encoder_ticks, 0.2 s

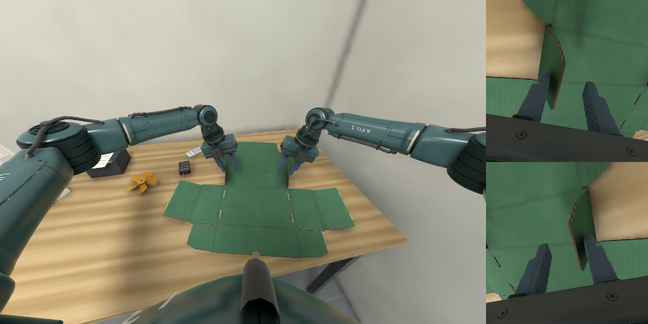R joints 91 31 -99 75 -73 70 -140, 556 -117 73, 0 31 -95, 0 -95 -31, 40. L joints 88 27 -94 73 103 -72 44, 555 86 72, 0 -31 -95, 1 -95 31, 40. Torso joints 316. Base. Head 4 40. Camera 114 6 473, 76 5 -64, 7 -100 0
3082,2401,921,2899,1215,2839,458,40,3045,2355,979,2878,3217,1229,2546,40,316,0,0,2048,2093,2505

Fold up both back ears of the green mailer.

3033,2404,957,2890,1248,2787,423,40,2998,2356,1017,2872,3243,1283,2516,40,315,0,0,2048,2093,2505
